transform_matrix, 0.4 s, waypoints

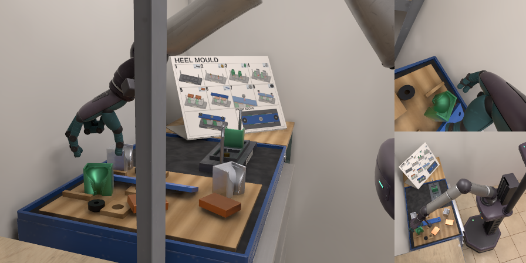R 714 88 108, 6 -16 -99, 93 38 0, 71, tips 15 4 124, 23 89 125, 6 90 125, -10 41 66, -21 39 59. Base. Camera 253 762 357, 32 -91 -25, -94 -34 3
matrix: -0.371 0.927 0.061 0.714 0.913 0.376 -0.159 0.088 -0.170 -0.003 -0.985 0.108; gripper: 0.071; thumb: 0.015 0.004 0.124; index: 0.023 0.089 0.125; middle: 0.006 0.090 0.125; ring: -0.010 0.041 0.066; little: -0.021 0.039 0.059
base: 0.000 0.000 0.000

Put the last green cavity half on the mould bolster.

matrix: -0.370 0.927 0.067 0.713 0.912 0.376 -0.163 0.089 -0.176 0.001 -0.984 0.068; thumb: 0.015 0.004 0.125; ring: -0.010 0.041 0.065
